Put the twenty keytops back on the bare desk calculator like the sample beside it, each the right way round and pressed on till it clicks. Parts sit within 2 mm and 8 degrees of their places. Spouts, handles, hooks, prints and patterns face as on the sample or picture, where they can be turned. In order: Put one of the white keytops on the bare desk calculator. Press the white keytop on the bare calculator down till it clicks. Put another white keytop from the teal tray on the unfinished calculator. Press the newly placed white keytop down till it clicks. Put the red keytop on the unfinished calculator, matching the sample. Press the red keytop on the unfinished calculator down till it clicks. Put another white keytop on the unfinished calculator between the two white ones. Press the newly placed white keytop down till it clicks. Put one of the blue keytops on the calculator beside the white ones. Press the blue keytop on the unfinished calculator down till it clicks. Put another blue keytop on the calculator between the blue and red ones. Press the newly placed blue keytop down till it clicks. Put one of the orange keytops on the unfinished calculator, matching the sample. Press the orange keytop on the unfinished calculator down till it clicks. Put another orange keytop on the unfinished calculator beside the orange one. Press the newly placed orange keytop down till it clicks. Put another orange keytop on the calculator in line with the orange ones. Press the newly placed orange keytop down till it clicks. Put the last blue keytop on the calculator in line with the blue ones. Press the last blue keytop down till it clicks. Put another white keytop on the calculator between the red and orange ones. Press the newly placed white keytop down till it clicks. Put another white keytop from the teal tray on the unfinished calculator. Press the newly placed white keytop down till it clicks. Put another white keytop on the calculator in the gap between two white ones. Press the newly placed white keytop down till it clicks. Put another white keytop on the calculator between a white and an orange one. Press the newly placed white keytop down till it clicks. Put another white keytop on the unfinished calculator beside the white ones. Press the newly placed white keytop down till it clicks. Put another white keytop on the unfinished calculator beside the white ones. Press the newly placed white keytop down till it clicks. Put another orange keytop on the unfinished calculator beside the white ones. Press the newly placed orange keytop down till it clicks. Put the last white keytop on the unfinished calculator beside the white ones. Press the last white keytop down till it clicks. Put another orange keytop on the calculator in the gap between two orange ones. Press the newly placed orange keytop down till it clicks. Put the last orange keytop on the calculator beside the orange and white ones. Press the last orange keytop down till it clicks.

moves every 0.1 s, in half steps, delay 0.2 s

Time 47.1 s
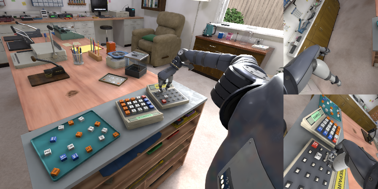C533 R543617445500600500408500461006t516533624i516563625m507545563r490543556l478542551e609554395 L437559245500600500598500480096t515512623i521394624m504394625r487393622l472396602e475543167

R500518500
R501514498t501510497i501490497
R500510500t500503499i500497499
R500506500t500499500i500501500
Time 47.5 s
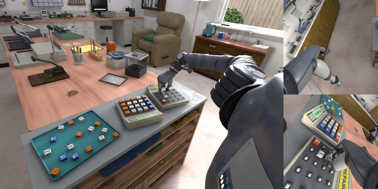C533 R543621445500600500408500461006t516533624i516563625m507545563r490543556l478542551e608555396 L437559245500600500598500480096t515512623i521394624m504394625r487393622l472396602e475543167

Rt500498500i500502500
R500498500t500498500i500503500
R500490500
R498480499499500502500t500499500
